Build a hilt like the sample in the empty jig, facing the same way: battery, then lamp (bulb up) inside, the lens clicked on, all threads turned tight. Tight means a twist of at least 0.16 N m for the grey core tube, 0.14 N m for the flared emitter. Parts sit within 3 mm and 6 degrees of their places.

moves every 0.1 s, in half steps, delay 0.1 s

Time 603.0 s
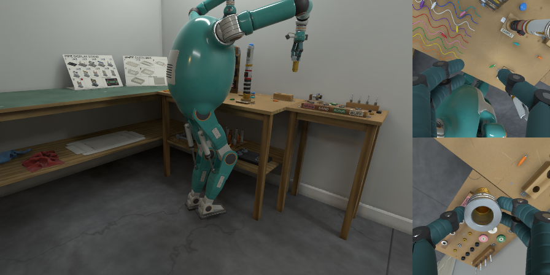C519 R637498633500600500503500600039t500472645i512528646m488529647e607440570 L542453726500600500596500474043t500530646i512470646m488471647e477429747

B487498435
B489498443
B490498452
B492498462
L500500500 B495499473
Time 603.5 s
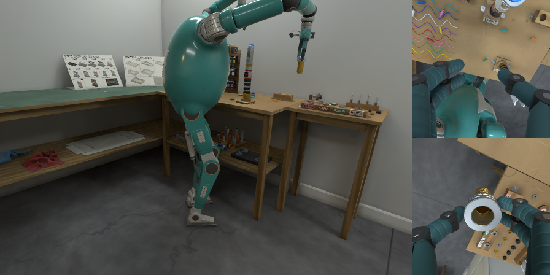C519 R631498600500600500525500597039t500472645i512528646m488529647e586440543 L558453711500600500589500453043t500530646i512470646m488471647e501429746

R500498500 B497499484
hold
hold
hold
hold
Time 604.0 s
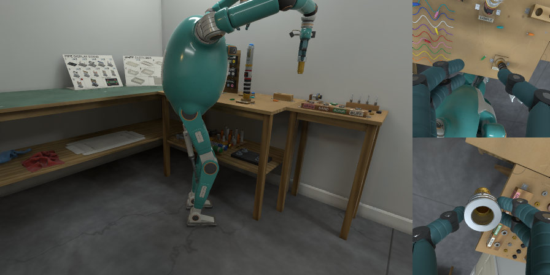C519 R630498594500600500529500596039t500472645i512528646m488529647e581440538 L561453708500600500587500450043t500530646i512470646m488471647e507429745

hold
R486490514
R470478530500496500500
R453466547500488500500
R442460559500480500500
R438456566500472500500
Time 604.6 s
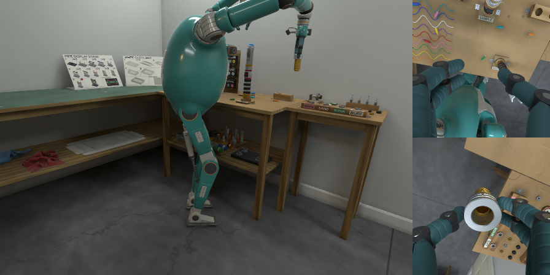C519 R624494600500600500525500597039t500472645i512528647m488529647e580438539 L561453708500600500587500450043t500530646i512470646m488471647e507429745

R438454566500468500500e494470534
R436456564500466500500e492470538
R436456564498464501500e492474540
R436454564501464502500e492474543
R438458563501466502500e492476546
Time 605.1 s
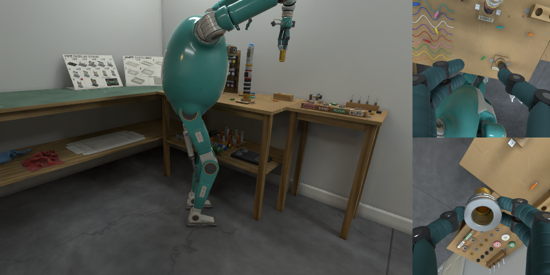C519 R607482617500600500496500600039t500472645i512528647m488529647e578430549 L561453708500600500587500450043t500530646i512470646m488471647e507429745

R438456563500466500500
R438454566500464500500
R438456566500464500500
R439456564501466502500
R436456564501466502500e478476561
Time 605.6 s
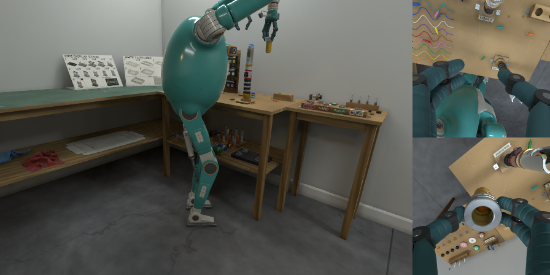C519 R590471634500600500464500593039t500472645i512528647m488529647e576425562 L561453708500600500587500450043t500530646i512470646m488471647e507429745

R436458564500466500500e472474563
R435462565500472500500
R439472561500480500500
R455490546500490500500
R475504526500490500500
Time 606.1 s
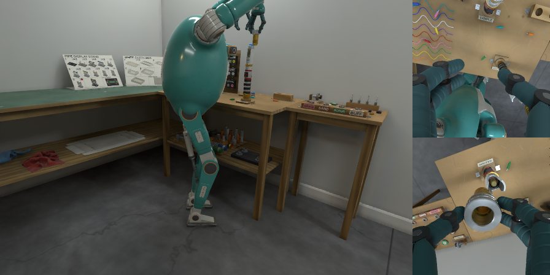C519 R573461652500600500440500580039t500472645i512528647m488529647e569419579 L561453708500600500587500450043t500530646i512470646m488471647e507429745

R489506512501468502500
R497502503501438502500e507512505
R500500500500414500500
R501500502500402500500
R501502502501396502500e512520505
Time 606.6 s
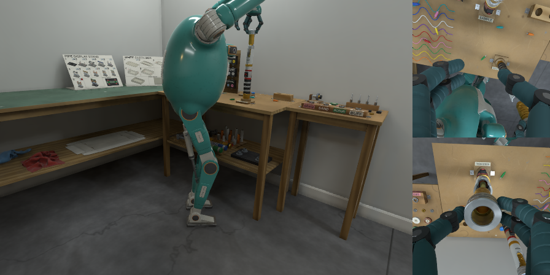C519 R569461655500600500413500549039t500472645i512528647m488529647e569422583 L561453708500600500587500450043t500530646i512470646m488471647e506429744

R501500502501396502500e502502499
R500498500500396500500e500500500
R499498498500396500500e498498501
R498500501500396500500e500500500
R498498501500396500500
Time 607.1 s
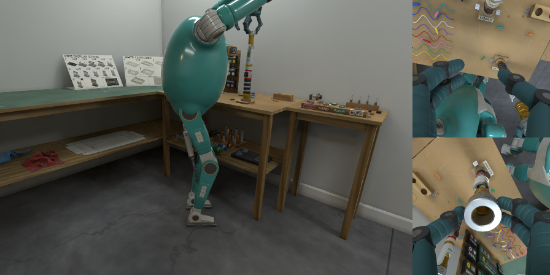C519 R570462655500600500410500457039t500472645i512528647m488529647e570424584 L561453708500600500587500450043t500530646i512470646m488471647e507429745

R500500500500394500500e509518505
R500498500501396502500
R498498501501406502500e505514506
R498500501500422500500e508522509
R500498500500452500500
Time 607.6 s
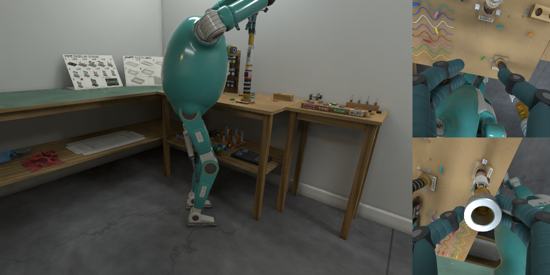C519 R570462656500600500481500402039t500472645i512528647m488529647e572428585 L561453708500600500587500450043t500530646i512470646m488471647e507429745

R502502499
hold
hold
E501500
E514500
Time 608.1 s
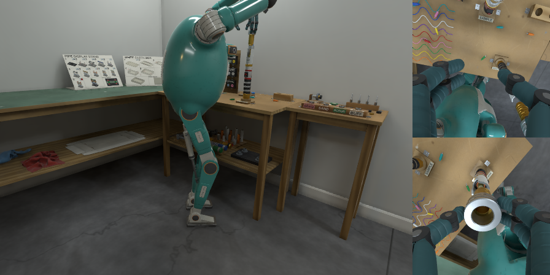C519 R570462656500600500502500400039t500472645i512528647m488529647e573430586 L561453708500600500587500450043t500530646i512470646m488471647e507429744

E538500
E570499
E601498
E628498
E647497
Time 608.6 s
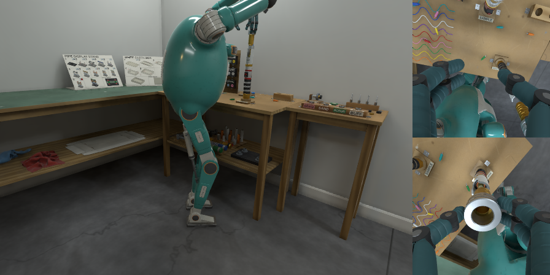C519 R570462656500600500501500400039t500472645i512528647m488529647e573430586 L561453708500600500587500450043t500530646i512470646m488471647e507429745

E657497
E657497
E647498
E628498
E601498
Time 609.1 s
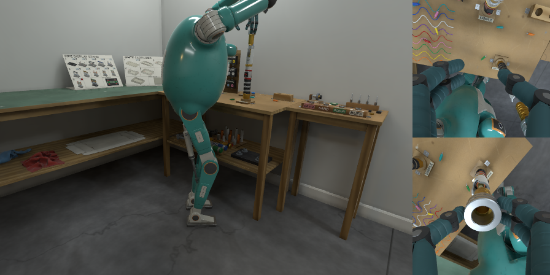C519 R570462656500600500501500400039t500472645i512528647m488529647e573430586 L561453708500600500587500450043t500530646i512470646m488471647e507429745

E567499
hold
hold
hold
hold
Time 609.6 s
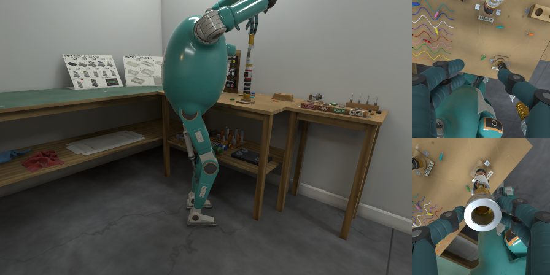C519 R570462656500600500501500400039t500472645i512528647m488529647e573430586 L561453708500600500587500450043t500530646i512470646m488471647e507429745

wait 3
R497510503500498497500
R498522506501498496500
R499530504
R500530500
R500538500
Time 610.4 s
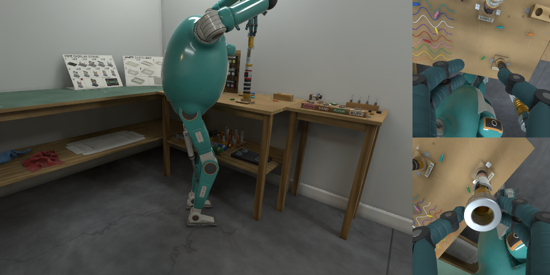C519 R569466656502600501502501400039t500472645i512528647m488529647e574432586 L561453708500600500587500450043t500530646i512470646m488471647e507429745

R500544500
R500546500
R500542500
R498532499
R498522499
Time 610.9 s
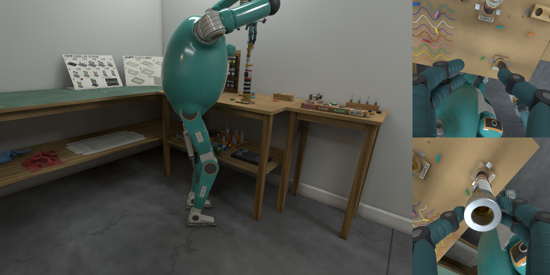C519 R569477656502600501502501400039t500472645i512528647m488529647e577439585 L561453708500600500587500450043t500530646i512470646m488471647e507429745

R500510500
R500504500
hold
hold
R502504501500534500500t500517495i500488497m500487497e497490500
R502504501498568499500i500487497m500486497
